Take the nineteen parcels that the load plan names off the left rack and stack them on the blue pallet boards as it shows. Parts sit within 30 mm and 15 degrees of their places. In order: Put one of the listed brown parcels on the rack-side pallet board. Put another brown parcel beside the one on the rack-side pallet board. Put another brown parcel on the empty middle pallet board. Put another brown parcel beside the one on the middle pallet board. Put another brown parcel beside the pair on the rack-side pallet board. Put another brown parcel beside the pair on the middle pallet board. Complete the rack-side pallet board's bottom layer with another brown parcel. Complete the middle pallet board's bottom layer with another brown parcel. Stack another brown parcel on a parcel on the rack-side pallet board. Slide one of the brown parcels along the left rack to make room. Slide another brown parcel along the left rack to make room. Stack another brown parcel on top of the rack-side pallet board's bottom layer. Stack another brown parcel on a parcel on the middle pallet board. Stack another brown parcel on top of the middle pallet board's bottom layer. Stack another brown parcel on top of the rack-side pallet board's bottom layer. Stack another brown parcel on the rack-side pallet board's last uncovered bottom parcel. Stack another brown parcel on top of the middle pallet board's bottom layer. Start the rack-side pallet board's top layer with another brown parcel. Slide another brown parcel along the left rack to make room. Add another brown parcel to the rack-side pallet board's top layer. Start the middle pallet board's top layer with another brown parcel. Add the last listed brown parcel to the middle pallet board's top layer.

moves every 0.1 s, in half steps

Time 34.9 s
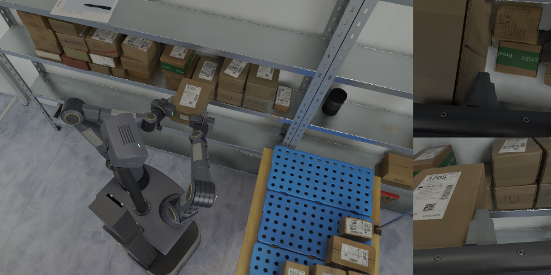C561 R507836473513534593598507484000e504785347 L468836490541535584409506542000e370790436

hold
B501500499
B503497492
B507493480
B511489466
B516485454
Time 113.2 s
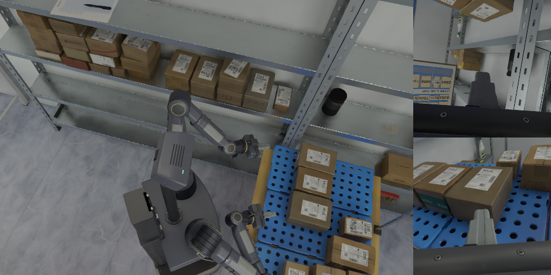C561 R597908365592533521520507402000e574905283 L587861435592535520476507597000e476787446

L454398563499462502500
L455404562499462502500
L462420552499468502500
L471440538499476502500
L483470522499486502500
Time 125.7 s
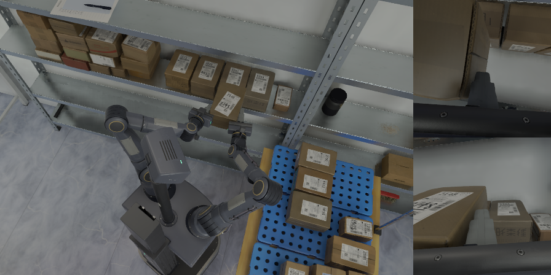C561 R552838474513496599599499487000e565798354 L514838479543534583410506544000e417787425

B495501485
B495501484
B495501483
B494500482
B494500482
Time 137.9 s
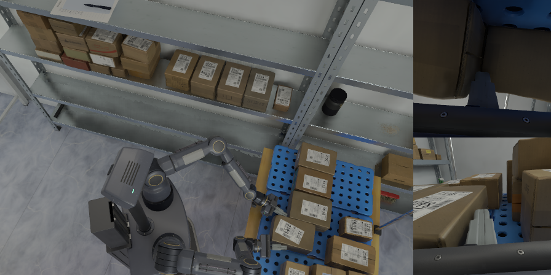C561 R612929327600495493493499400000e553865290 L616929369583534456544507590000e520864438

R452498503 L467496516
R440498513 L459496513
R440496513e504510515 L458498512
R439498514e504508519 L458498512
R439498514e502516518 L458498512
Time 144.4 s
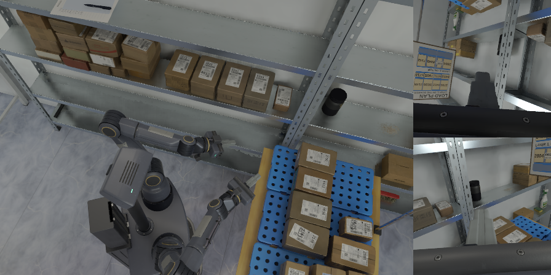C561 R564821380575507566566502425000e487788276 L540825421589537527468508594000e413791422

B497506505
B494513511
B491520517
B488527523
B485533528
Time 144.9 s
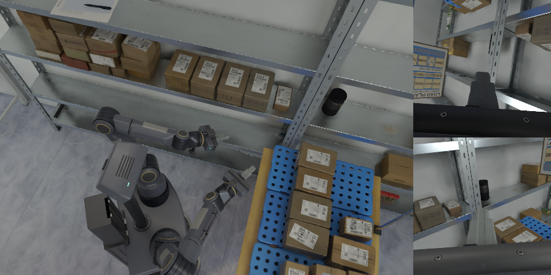C561 R557821392572507569569502428000e485788285 L532825431588537531464508593000e404791427

B481540534
B478546539
B476551544
B474555547
B471559551
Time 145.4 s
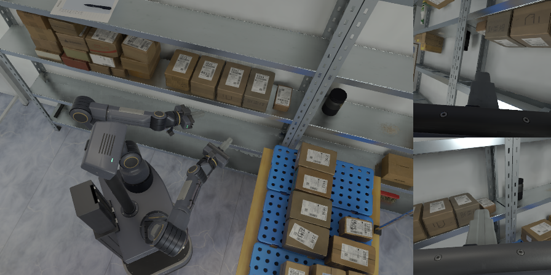C561 R532821427561507579579502439000e476788311 L501825463582537543451508587000e376791441

B469562553
B468565556
B467567558
B467567558
B465569559
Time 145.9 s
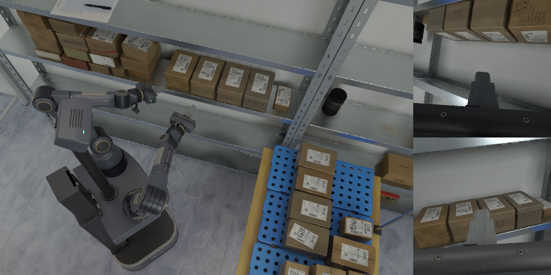C561 R489821470544507589590502455000e457788345 L452825499572537559435508575000e333791452

B466568558
B467567558
B468566557
B469563555
B470560552
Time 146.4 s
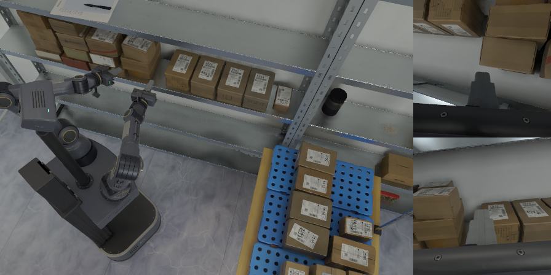C561 R442821502527507596596501473000e431788375 L400825523560537571422508562000e288791455

B472557549
B475552544
B477547540
B480542536
B484536531
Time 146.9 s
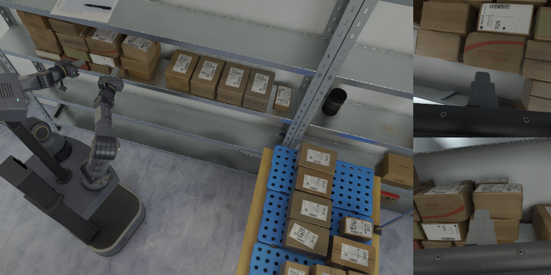C561 R397821522511507599599501489000e408788394 L352825536548537580413508549000e254791451

B487530526
B489523520
B492515513
B496508506
hold
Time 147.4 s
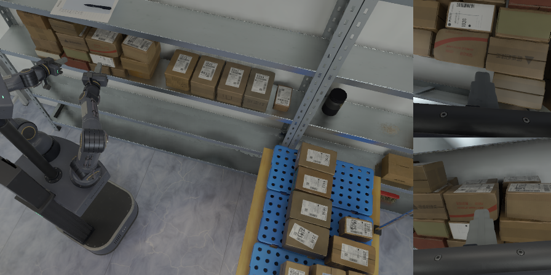C561 R375820528504507600600501496000e397788401 L329825539542536583410508542000e240791448

hold
hold
hold
hold
R502510504 L508498506496494488500
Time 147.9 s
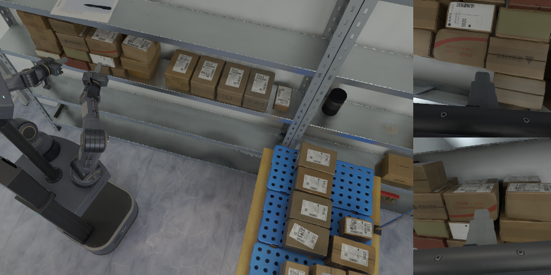C561 R375821528504507600600502496000e397788401 L329825539542537583410508542000e240791448

R507526512 L521496515492488473500
R513544523500502500500 L538496526486480457500
R516554530 L548494533484476445500
R516560533500502500500 L553492536483474440500
R516562530500504500500 L553490536482472437500
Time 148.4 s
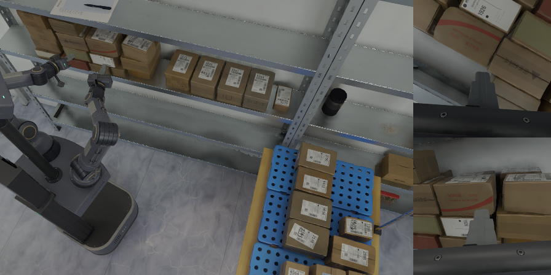C561 R378832535505507600600501495000e408794414 L339824546540531586414546523000e247787461

R514560529 L551492535482472437500
R513560531499502497500 L551494535481472436500
R517560531 L548494536481472436500
R516560530501502498500 L548492536482472437500
R516560530 L549492534482472437500
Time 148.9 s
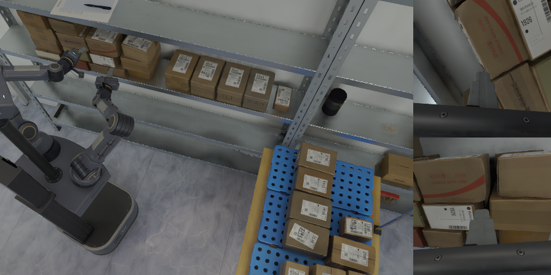C561 R383848543507507599600500493000e418804430 L352823556533525591449586494000e259788483

R513556531500502500500 L548494536484472438500
R505550535500504500500 L545496543485476444500
R487542540 L542496555487480455500
R458526551 L535498580492488473500
R434510561 L531500599498496489500
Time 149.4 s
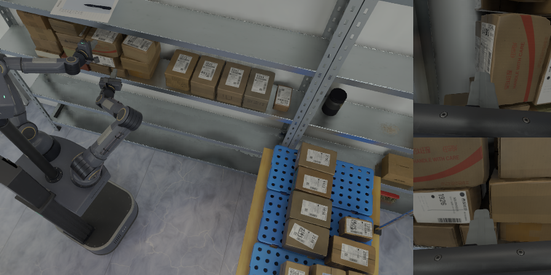C561 R381860554509507599600500491000e422816446 L364822570525524594492597477000e273793499

R424500565 L527502606
R433498563 L524504599501500498500
R456498550 L518504573
R482498534 L511502544
R495496514 L505498518
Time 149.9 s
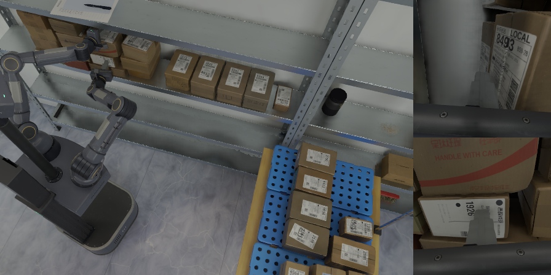C561 R368860568509507599600500491000e413821461 L370823591525524594495597476000e282800509

hold
hold
hold
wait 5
L499500497
L499504497
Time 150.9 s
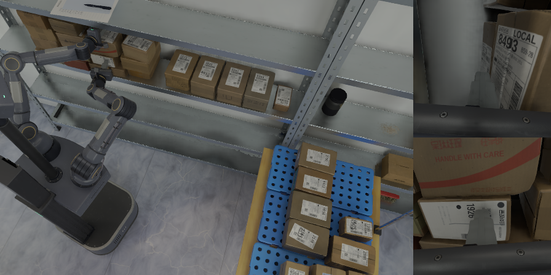C561 R368860569509507599600500491000e413821462 L370823593525524594494597477000e282801510

L499510497
L499512497
L499512497
L499510497
L499498497
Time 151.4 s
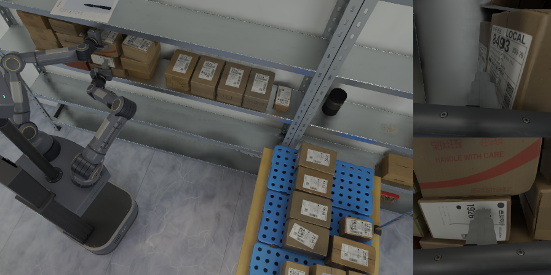C561 R368860569509507599600500491000e413821462 L370825592525523594494597478000e282801510

hold
hold
hold
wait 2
L498504499
L497510493
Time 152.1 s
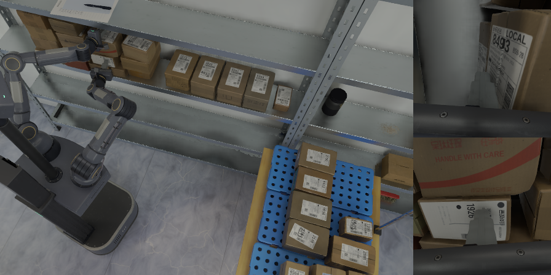C561 R368860569509507599600500491000e413821462 L370825593525524594494597477000e282801510

L493510478
L488510458
L487510445
L488506450
L493494468
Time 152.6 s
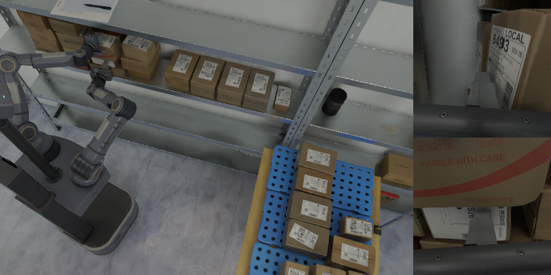C561 R368860569509507599600500491000e413821462 L368826585526522594495597478000e279798506

L497482486
L497480493
hold
hold
hold
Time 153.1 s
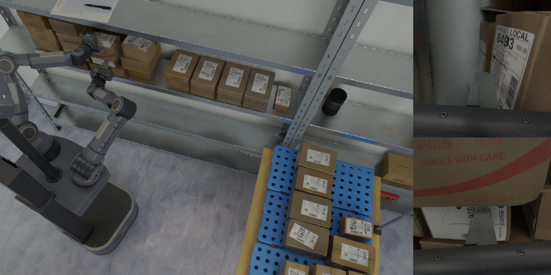C561 R368860569509507599600500491000e413821462 L367823582525524594494597477000e278797504

R515498481 L493498485
R536498462 L486496471
R562498438 L475492451
R571496428 L469492442501500506500
R562490441497500501500 L466496447500502522500
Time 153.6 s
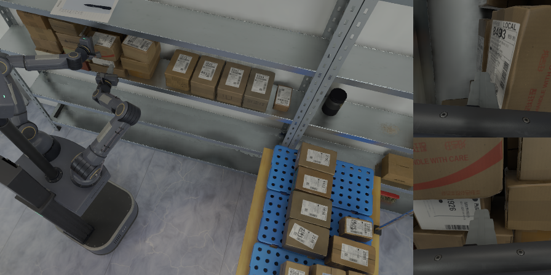C561 R378860558509507599600500491000e420818450 L363822574525524594493597477000e273793499

R545482463496498502500 L465496459500504539500
R529474483493498503500 L463498470500506553500
R520470492493498503500 L462498474500506563500
R517468497492496502500 L463498477501506566500
R517468497491496503500 L463498477501506566500
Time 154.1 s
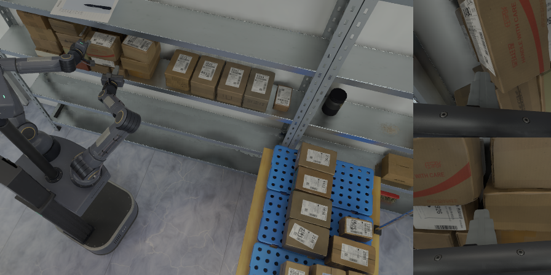C561 R387854553507513599600502493000e422810437 L354822566516533593449584479000e269790493

R514466497492498504500 L463504480501506569500
R508466498493498503500 L464514485502506567500
R505466503493498503500 L466532496501506566500
R499462504492498502500 L466548503500506568500
R494460505493498503500 L467556509500508568500
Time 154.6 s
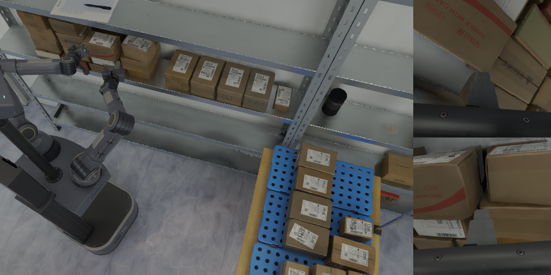C561 R389845554504520598600504495000e416803431 L345828564500537593410540484000e270790492

R494460505494498501500 L470554508502508564500
R497468505494498501500 L474544506502504554500
R496474502 L483532503500504539500e514510522
L490516500501502520500
hold
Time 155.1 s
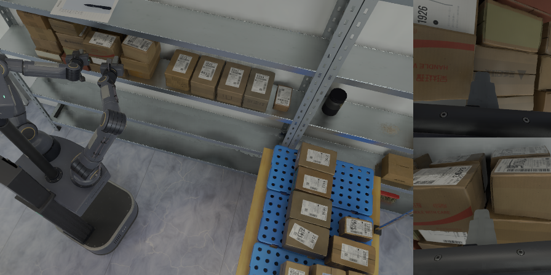C561 R388838555503523597600505496000e410798428 L340838566489534593401500489000e273792496

hold
R499498497
R500498500 L500498500
R504498512500498500500 L499498512
R506500526 L500500524
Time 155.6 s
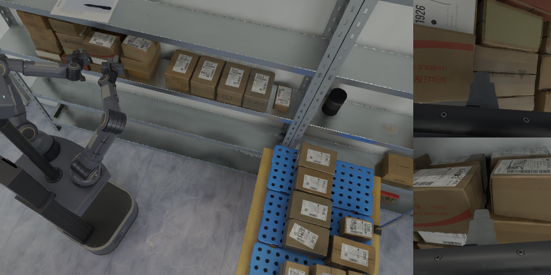C561 R389838556502523597600505496000e411798429 L340838567489534593401500489000e274792497

R510500538 L500500529
R508498544 L497500525
R507498543 L498498513500498500500
R501498537 L501498506
R491498523 L508498498500500500500
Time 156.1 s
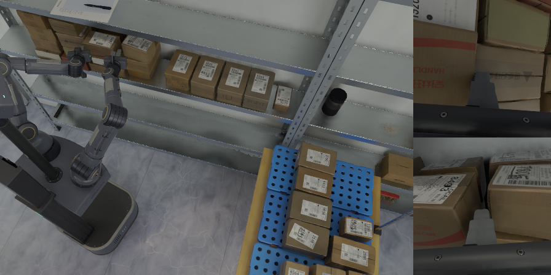C561 R391838567502524597600505497000e410801438 L340838572488534593401500488000e275793499

R482496509 L512498496
R477498501 L513498495
R478498500 L514498497
R477498499 L512498496
hold
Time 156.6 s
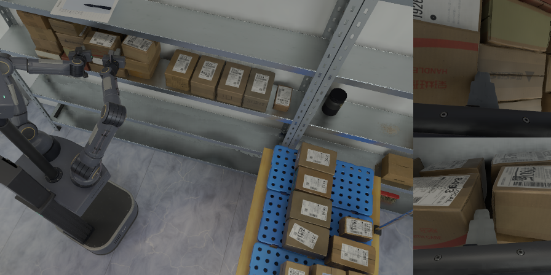C561 R389838569504523597600505495000e408801440 L341838572487534593401500486000e277794500

hold
R477498499 L512498493
R476496500
R475492497 L513492492
R475486495 L512486489
R473478479 L511478474
R472474459 L510476454
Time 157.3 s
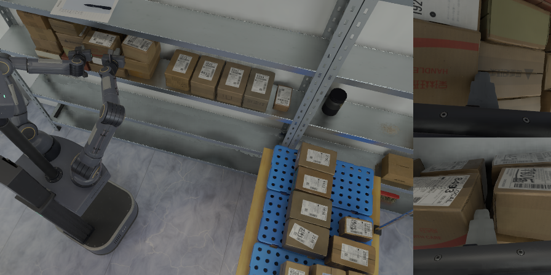C561 R389837569505524597600505494000e407799438 L341837572486534593401499486000e276793499

R471478432 L508478428
R468484412 L506484407
R464488400 L500488393
R459490401 L496492396
R457492417 L495494412
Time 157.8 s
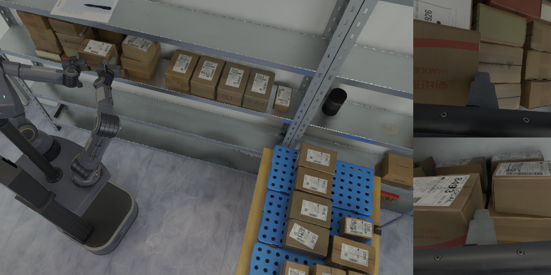C561 R386834547505524597600505494000e405793420 L339833550486534593401499486000e272789491

R461492437 L498494433
R466494465 L503496461
hold
hold
hold
